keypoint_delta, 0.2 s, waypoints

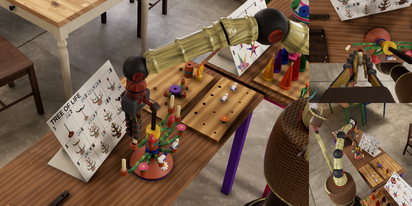R -25 1092 1004, 0 100 0, 58 0 81, 11. Base. Camera 1387, 3 69 72, 100 -4 0

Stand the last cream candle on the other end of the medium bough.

R498505502502500503497500495 B500500500
